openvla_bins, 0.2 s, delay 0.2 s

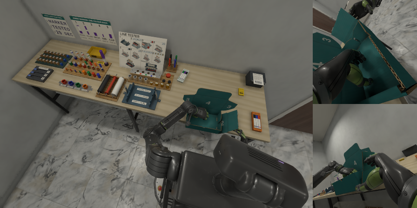R 494 215 926, -87 -44 24, 39 -89 -23, 84, tips 15 -3 124, 21 95 126, 4 97 125, -12 97 122, -28 97 106. L 317 99 1046, 10 24 96, -97 -18 15, 65, tips 15 -7 124, 21 -87 125, 4 -86 125, -13 -87 122, -28 -89 109. Base. Camera 1783, -2 -49 -87

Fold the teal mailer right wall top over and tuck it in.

116 118 128 129 128 128 224 128 128 128 128 128 128 128 128 128 128 128 128 128 128 128 128 128 128 128 128 128 132 129 127 128 128 128 128 128 128 128 128 128 128 128 128 128 128 128 128
